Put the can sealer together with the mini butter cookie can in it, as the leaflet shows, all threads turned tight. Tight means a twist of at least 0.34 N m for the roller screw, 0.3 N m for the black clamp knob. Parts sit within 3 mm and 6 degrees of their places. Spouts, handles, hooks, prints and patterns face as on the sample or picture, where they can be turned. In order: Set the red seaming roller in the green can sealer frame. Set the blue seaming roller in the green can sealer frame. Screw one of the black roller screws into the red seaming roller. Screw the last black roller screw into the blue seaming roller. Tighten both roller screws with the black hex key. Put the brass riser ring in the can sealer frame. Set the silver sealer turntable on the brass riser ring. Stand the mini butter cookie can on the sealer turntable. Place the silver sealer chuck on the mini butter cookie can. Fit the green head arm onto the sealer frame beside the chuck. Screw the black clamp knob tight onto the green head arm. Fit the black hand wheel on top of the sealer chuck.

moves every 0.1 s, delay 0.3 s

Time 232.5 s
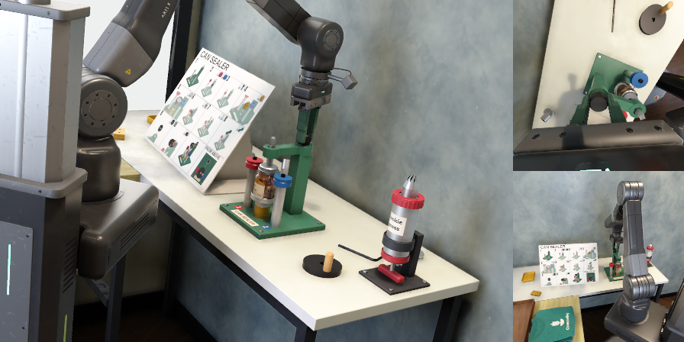C519 R544612640501600500442500419032e475496613

R499499500501558499500
R499499500501558499500
R499499500501557499500
R499499500501557499500
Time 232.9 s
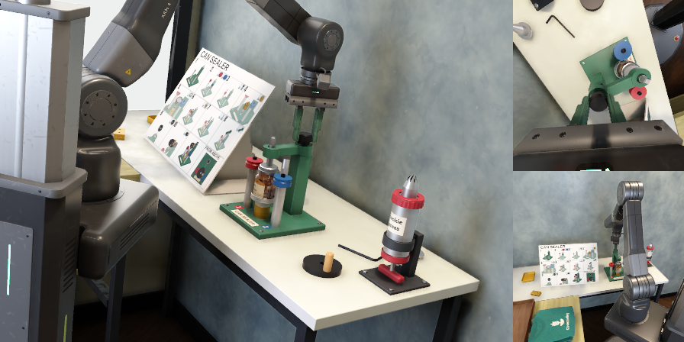C519 R544612639500600500400500490032e475496613

R499499500501557499500
R499499500501558499500
R499499499501558499500
R500499499500557499500
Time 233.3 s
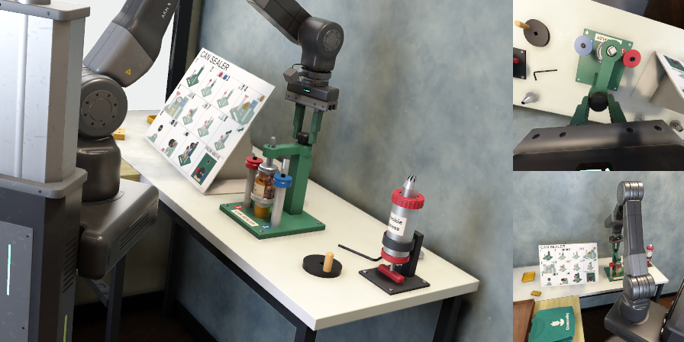C519 R544612640500600500428500569032e475496613

R500499499500557499500
R499499499501558499500
R499499499501558499500
R499499499500557499500
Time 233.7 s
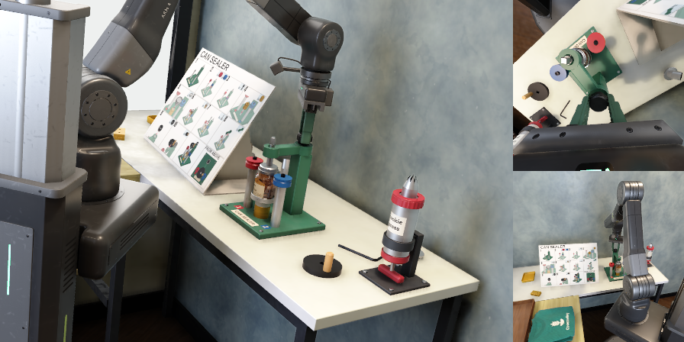C519 R544612640500600500506500600032e475496613

R499499499500557499500
R499499499500557499500
R499499499500558499500
R499499499500558499500
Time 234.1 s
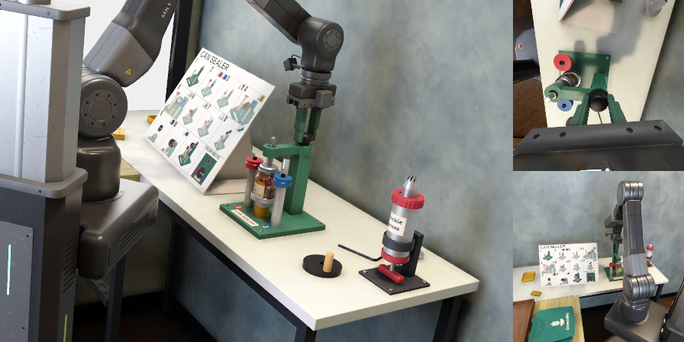C519 R544612640500600500580500560032e475496613

R499499499500554499500
R499499499500534499500
R499499499500514499500
hold
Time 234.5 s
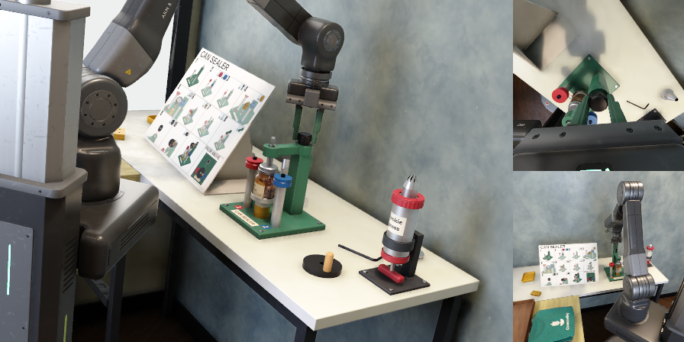C519 R544612640500600500598500479032e475496613

hold
hold
hold
hold
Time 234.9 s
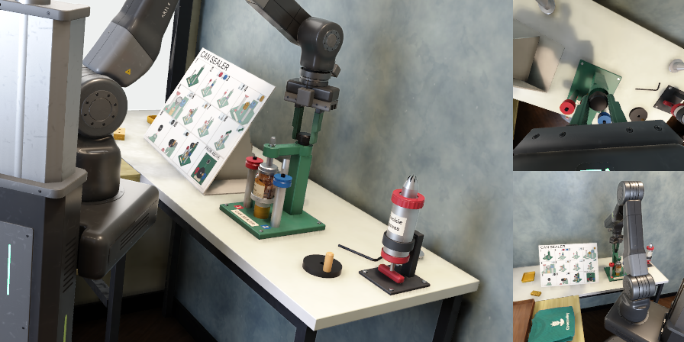C519 R544612639500600500587500452033e475496613

R500499499
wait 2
R500499499500515499500
R500499499500526499500
R500499500500520500500
hold
R500499499500503499500
hold
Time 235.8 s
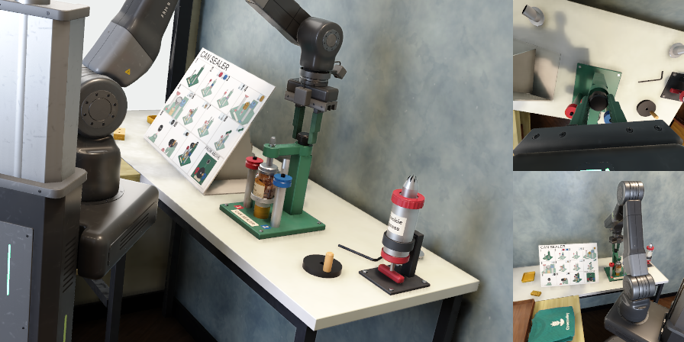C519 R543612639500600500575500434032e475496613

hold
R500499499500502499512
hold
hold
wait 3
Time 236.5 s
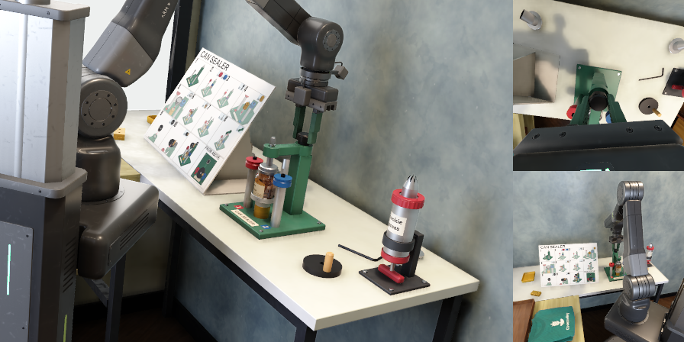C519 R544612639500600500574500432032e475496613

hold
hold
hold
R499493500
R499485499500500500540
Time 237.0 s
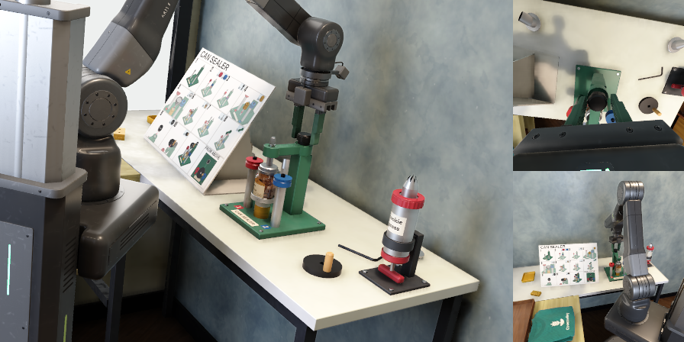C519 R544612639501600500572499431044e475496613

R500475494501501499540
R501469487503501497540
R501476479505501496540
R502491472506501495540
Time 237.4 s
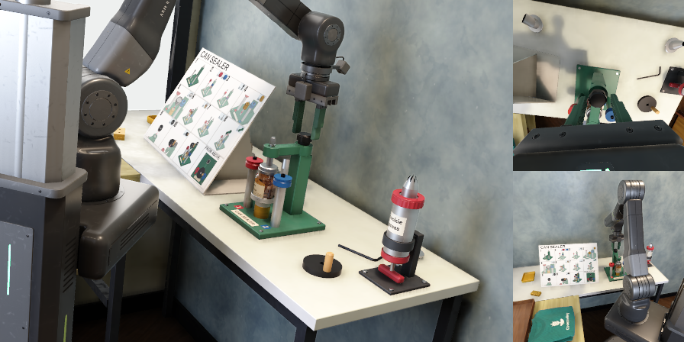C519 R544608639501600500572499431044e474495612

R504509467506501494533
R505523463507502493500
R505530460508502492500
R505531459508502491500
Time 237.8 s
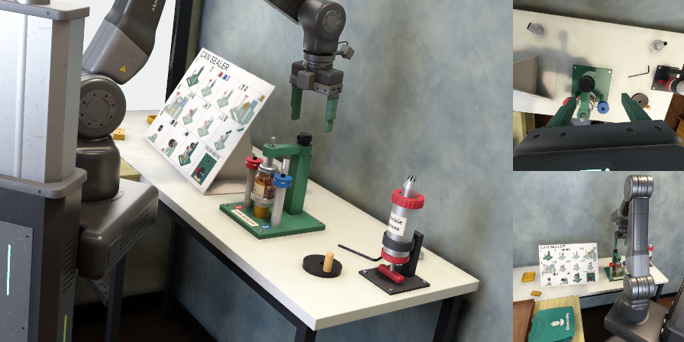C519 R545601629508599508571500430084e467490604

R505531459508502491500
R505531459507502492500
R505531458507502492500
R504531459508502491500
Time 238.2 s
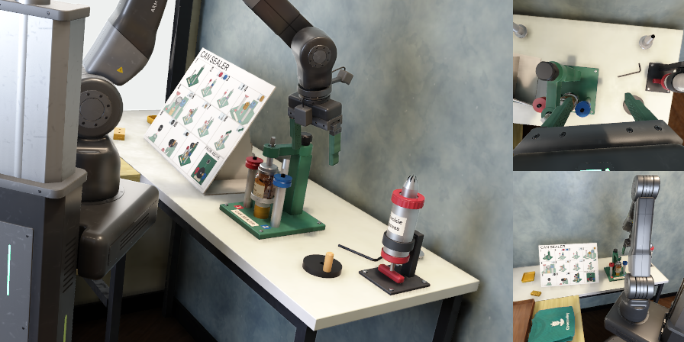C519 R548614612520596519569500428096e470491598

R504531459508502491500
R505530459507502492500
R505528462506501492500
R504524467506501493500
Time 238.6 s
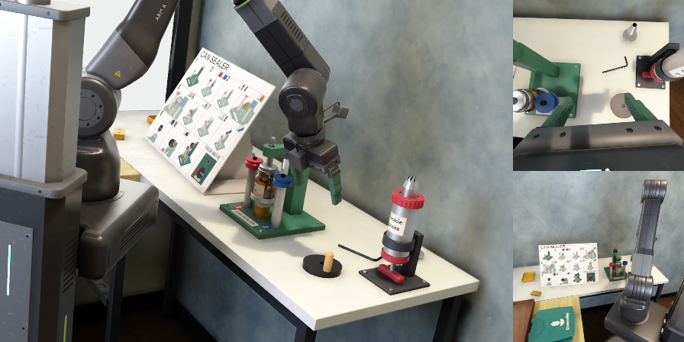C519 R551628594533590530567500425096e481495589

R502517476504501495500
R501510486502500496500
R500504495501500498500
R500501499
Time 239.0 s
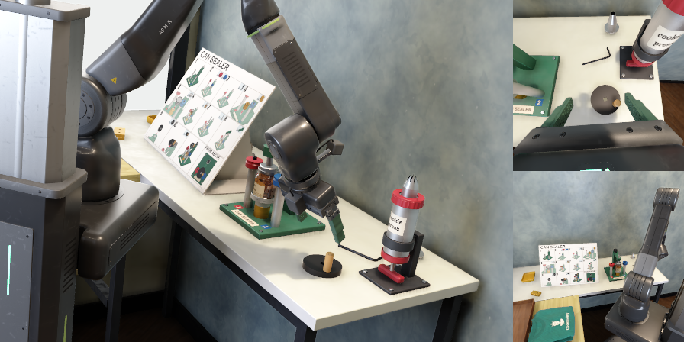C519 R553639577543583537564501424096e494503573

hold
hold
hold
hold
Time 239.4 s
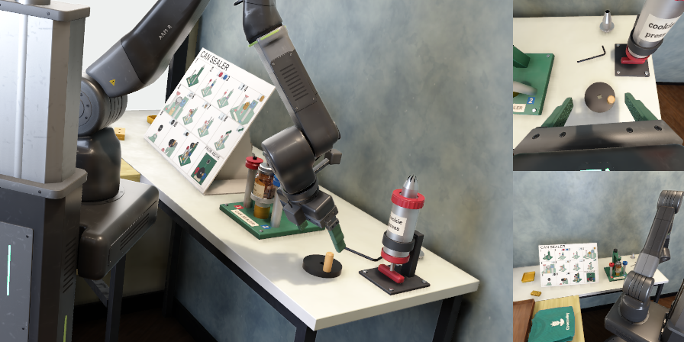C519 R553641575545581538564500423096e496505568

R499500502
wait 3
R501505502
R503512504
R507521506500499500500
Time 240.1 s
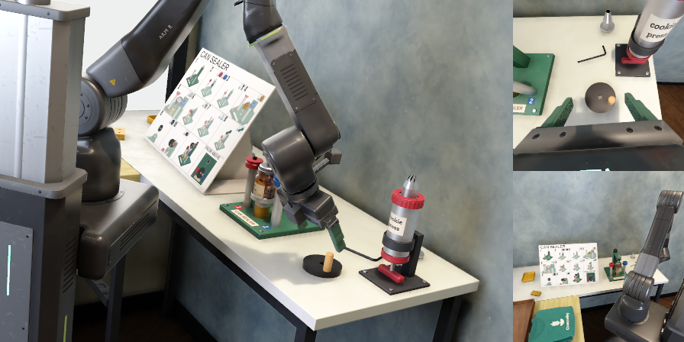C519 R553641575545581538564500423096e496506568

R508527507
R507524506500499499500
R504518504
R502514502
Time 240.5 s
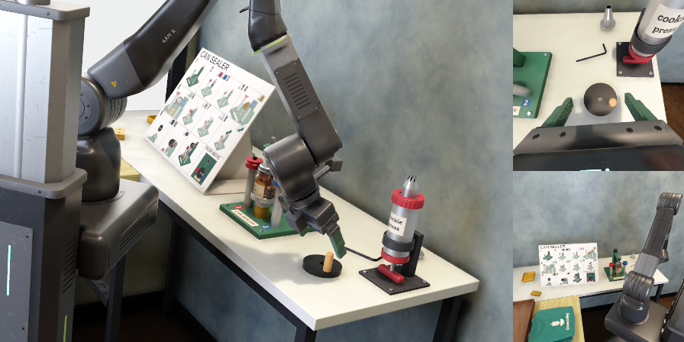C519 R555647577544581538565500424096e501510567

R501511502
R500506501
hold
hold
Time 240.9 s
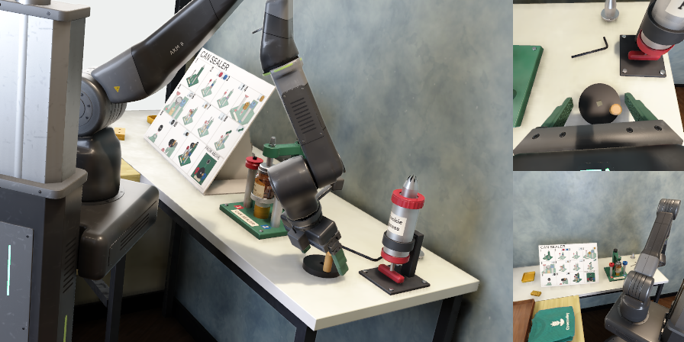C519 R558656578545581539566500424096e509517566

hold
R499499501500500500460
R500499501500500500460
R500500501500500500460
hold
R499499500500500500460
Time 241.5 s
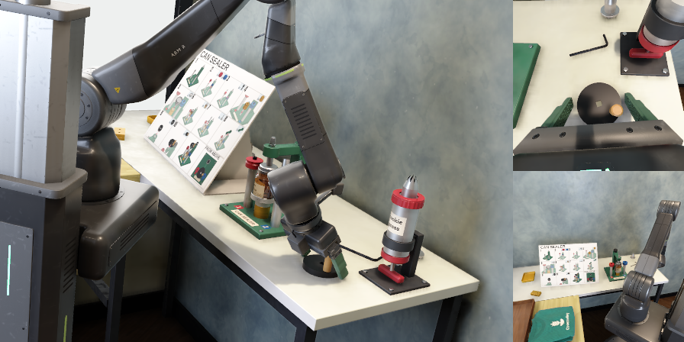C519 R558657579545581539565500424096e510518565

R499499500500500500490
R499497501500500500490
R499492501500500500490
R496483504500499500500
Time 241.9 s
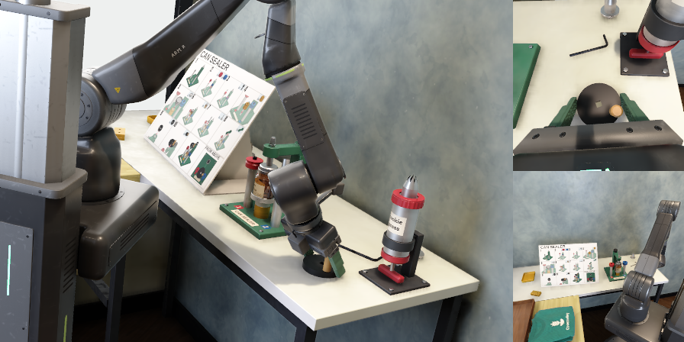C519 R558657578545581539565500424078e510518566

R490473509500497500500
R484467516500495500500
R478464522500493500500
R475464525500493500500
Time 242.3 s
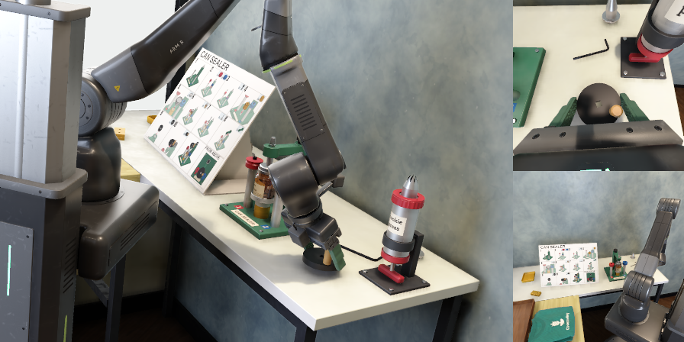C519 R557652580544581539566500425078e507515567

R474464526500492500500
R474463526500492500500
R474463526500492500500
R474464526500492500500
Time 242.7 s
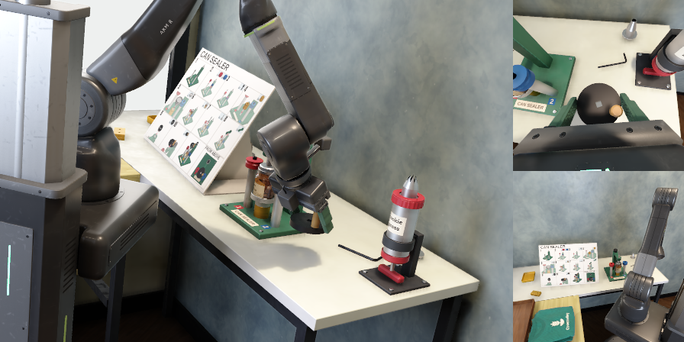C519 R547637589540581543573500432078e494503574

R474464526500492500500
R474463526500492500500
R474463526501492500500
R474467525501493500500
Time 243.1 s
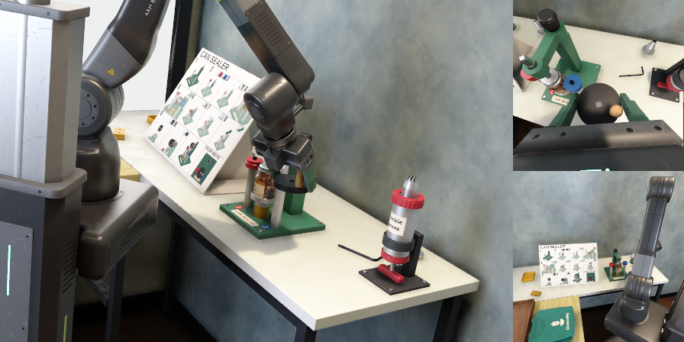C519 R536621600535581547581500441078e475491582

R475474523500493500500
R479483520500494500500
R485491515500496500500
R491497509
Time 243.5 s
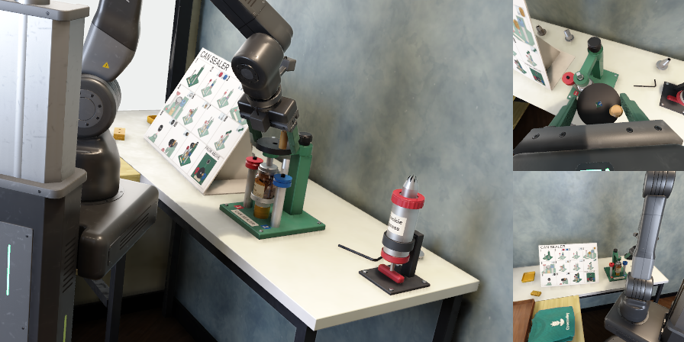C519 R525606611529581551587500451078e453485586

hold
hold
hold
hold
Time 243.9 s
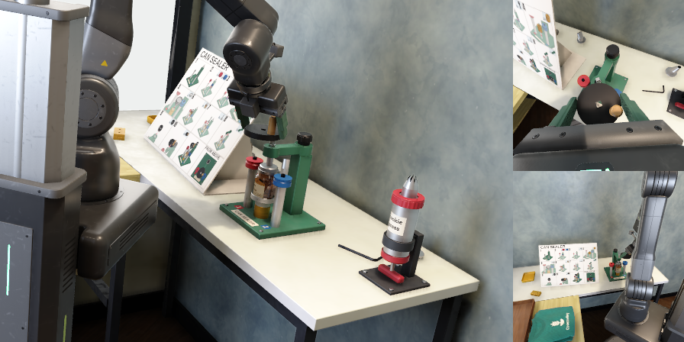C519 R519603616527581553589500455078e443483586

hold
R500500500
hold
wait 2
R502500506
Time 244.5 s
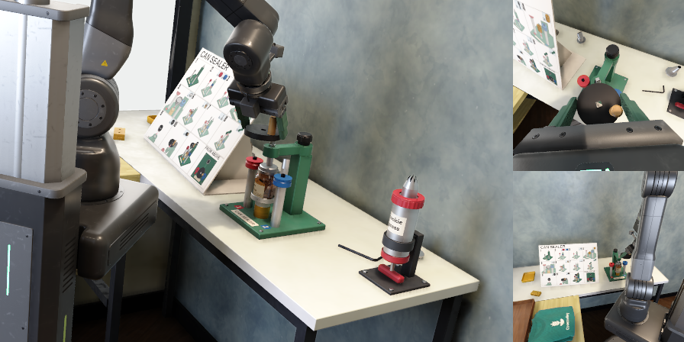C519 R520603616527581553589500455078e444483586

R506501513
R510501520
R511502524500499500500
R510502523
R508503519
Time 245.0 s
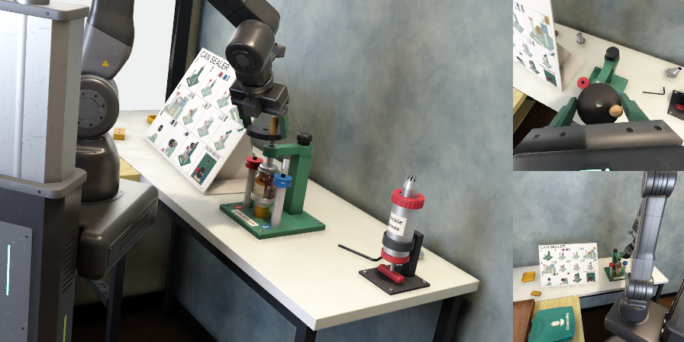C519 R521603619527581553589500455078e445483587

R505505511
R502508504
R500508501
R499508500
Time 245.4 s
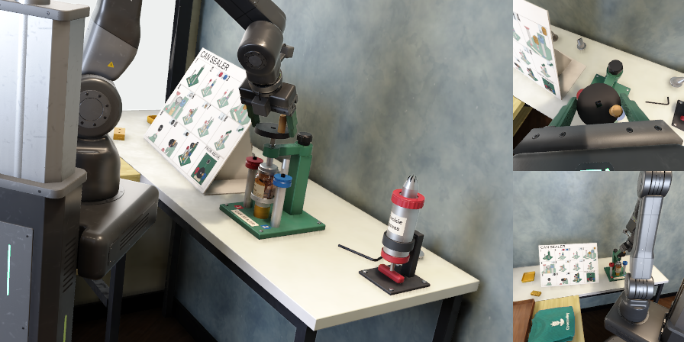C519 R526604628526581553590500456078e451484590

R499508500
R499508500
R499507500
hold
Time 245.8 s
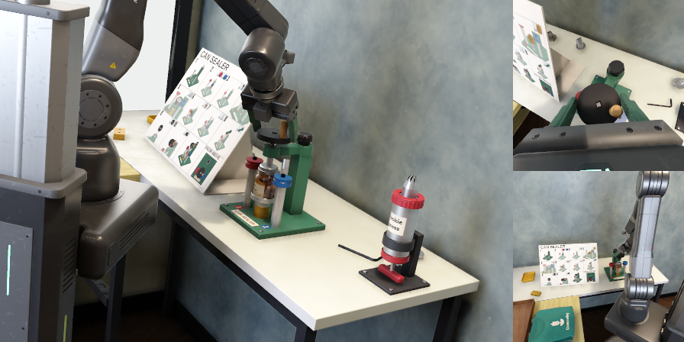C519 R527608629526581553590500456078e455485592

hold
R499507501
R499510501
R499511500
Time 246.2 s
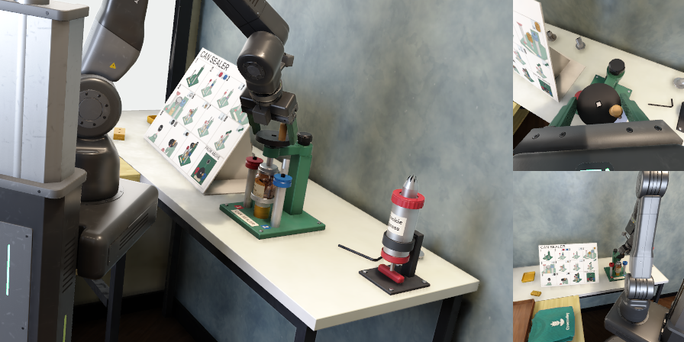C519 R526609629527580553590500456078e456486592

R499511500
hold
hold
hold
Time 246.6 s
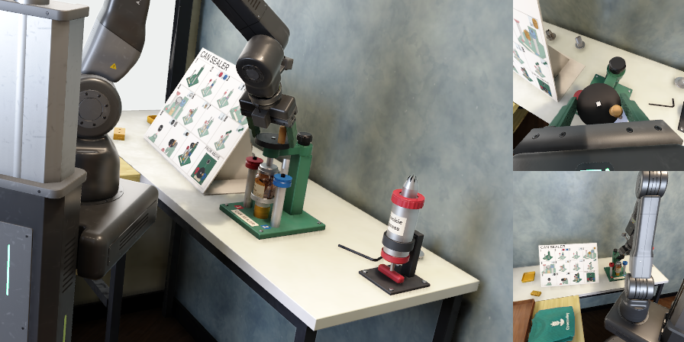C519 R526611629527580553590500456078e458486592

R499505501
R499502501
R499499501
R499497500
hold
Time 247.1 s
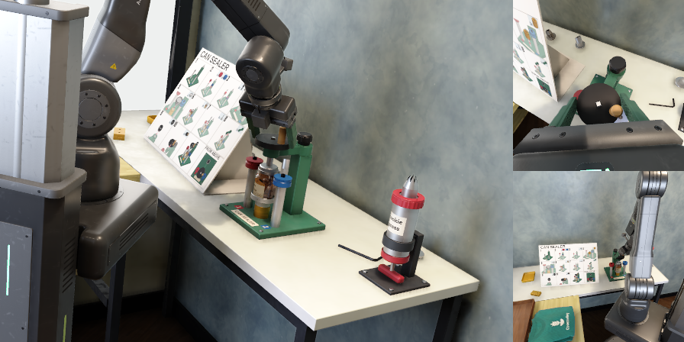C519 R526611629527580553590500456078e458486592

hold
hold
R499500500
R499502500
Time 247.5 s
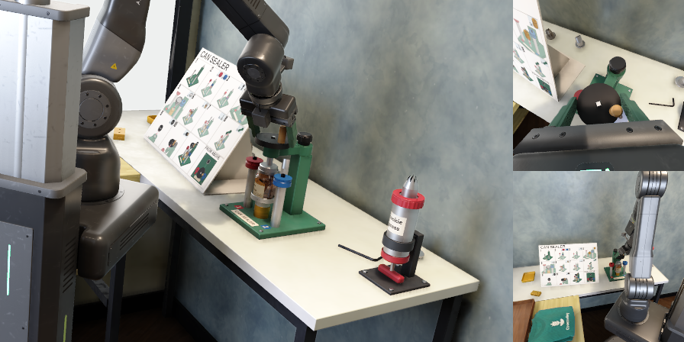C519 R526610629526581553590500456078e457486592

hold
hold
hold
hold
R499501500500500500511
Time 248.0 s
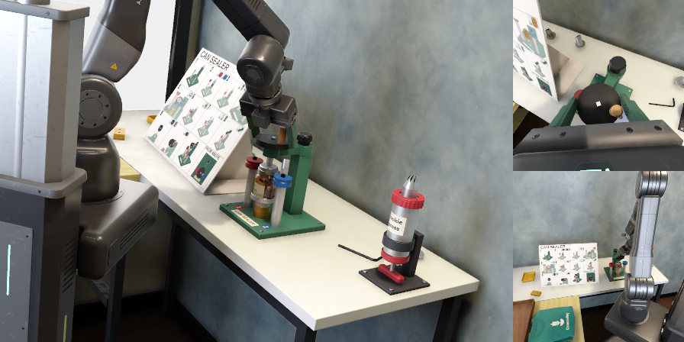C519 R526611629526581553590500456078e458486592

hold
hold
R500500501
hold
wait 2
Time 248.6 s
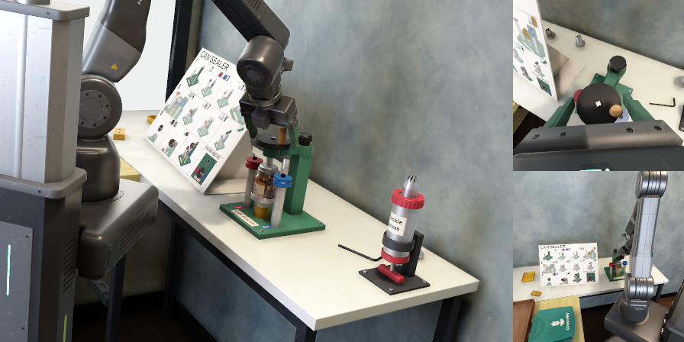C519 R526611629526581553590500456089e458486592

R497495497
R495489492
R491480484
R487474477
R484473472
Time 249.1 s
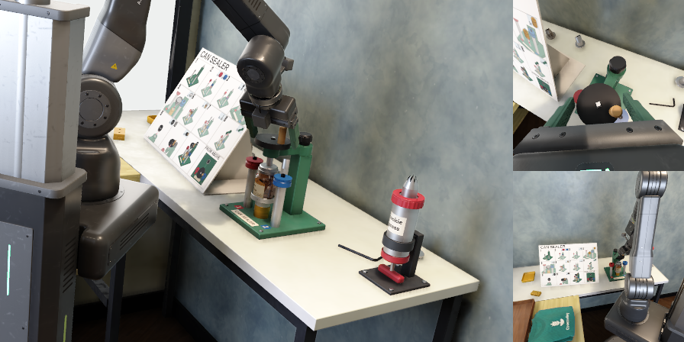C519 R526610629526581553590500456089e457486592

R484477471
R488484477
R493491486
R497496495
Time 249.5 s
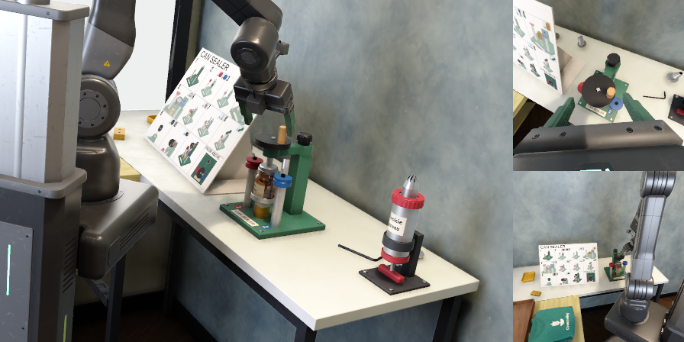C519 R521600619526581553590500456089e443483587

hold
hold
hold
hold
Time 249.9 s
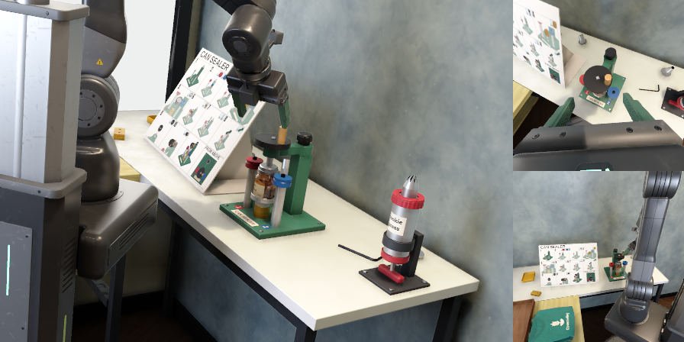C519 R518596612526581553590500456089e435483585

hold
hold
hold
hold
